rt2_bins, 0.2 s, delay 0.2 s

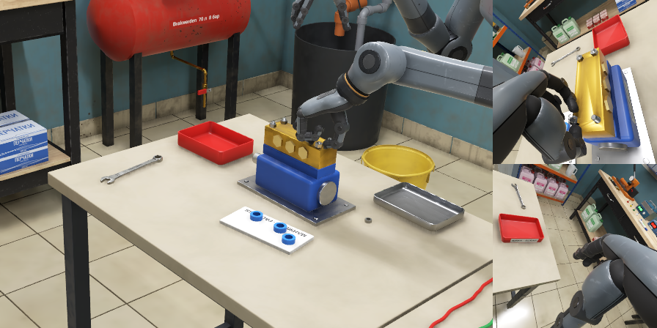R 479 -174 263, 0 0 -100, 100 0 0, 96, tips 17 -13 122, 29 106 123, 6 107 125, -18 107 121. L 500 279 142, -1 0 -100, -94 33 1, 8, tips 17 -29 108, 25 -64 109, 6 -44 75, -13 -40 66. Base. Camera 633 1745 787, 0 -90 -43, -100 -3 5

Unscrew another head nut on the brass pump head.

0 128 128 128 128 128 128 0 128 128 128 128 128 128 128 128 128 128 128 128 129 127 129 127 126 52 252 128 124 128 127 132 128 128 128 128 128 128 128 128 128 128
